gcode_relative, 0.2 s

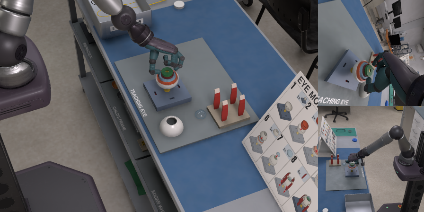R 519 -111 112, -5 -46 -89, 99 -12 1, 27, tips 16 18 107, 16 75 108, 6 45 64, -10 42 57, -22 41 51. Base. Camera 33 -1201 1295, 26 61 -75, 92 -39 -1

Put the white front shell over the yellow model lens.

G91 G1 X0.0 Y0.0 Z0.0 A0.0 B0.0 C0.0 S29.4
M100 (index) 0.3 -0.4 -0.9
M100 (middle) 0.0 0.0 2.9
M100 (ring) 0.0 -0.3 3.8
M100 (little) -0.6 -0.2 3.2
